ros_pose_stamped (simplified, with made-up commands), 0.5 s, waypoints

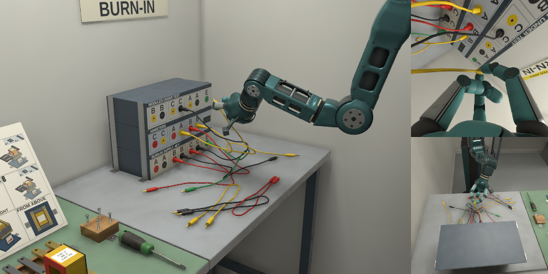R 582 -9 1077, 89 -39 -24, 29 9 95, 19, tips 0 30 106, 10 6 151, -11 6 151. Base. Camera -130 1079 1441, 55 -77 -34, -82 -58 -1
pose: {position: {x: 0.5825, y: -0.0092, z: 1.0771}, orientation: {x: 0.612, y: 0.494, z: 0.287, w: 0.547}}
gripper: {position: 0.0191}
thumb: {thumb_x: 0.0000, thumb_y: 0.0296, thumb_z: 0.1060}
index: {index_x: 0.0102, index_y: 0.0059, index_z: 0.1506}
middle: {middle_x: -0.0105, middle_y: 0.0061, middle_z: 0.1506}
base: {forward: 0.0000, left: 0.0000, turn_left: 0.000}

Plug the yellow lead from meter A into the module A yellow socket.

pose: {position: {x: 0.6544, y: -0.0414, z: 1.0828}, orientation: {x: 0.601, y: 0.659, z: 0.216, w: 0.398}}
gripper: {position: 0.0160}
thumb: {thumb_x: 0.0000, thumb_y: 0.0295, thumb_z: 0.1061}
index: {index_x: -0.0068, index_y: -0.0041, index_z: 0.1385}
middle: {middle_x: 0.0099, middle_y: -0.0056, middle_z: 0.1360}
